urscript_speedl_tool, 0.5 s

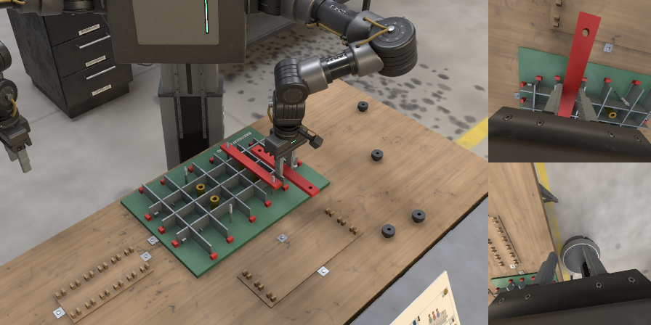R -546 920 1000, 0 100 0, -72 0 69, 50. L 111 993 1058, 0 100 0, -75 0 -66, 28. Base. Camera 1124, 0 68 74, 100 -1 0

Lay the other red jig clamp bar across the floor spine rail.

speedl(in_tool([0.000, 0.000, 0.000, 0.00, 0.00, 0.00]), a=5) # right
rq_move(139) # right
speedl(in_tool([-0.167, 0.227, 0.000, -0.01, -0.01, -0.02]), a=5) # left
rq_move(255) # left
set_base([0.000, 0.000, 0.000])
